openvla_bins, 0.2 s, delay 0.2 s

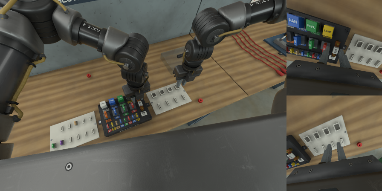R 195 -61 586, 0 48 88, 97 -20 11, 18. L -29 17 570, 0 48 88, 91 -36 20, 31. Base. Camera 601, 0 -48 -88

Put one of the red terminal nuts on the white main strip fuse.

128 128 128 128 128 128 41 102 114 139 127 114 102 71 128 128 128
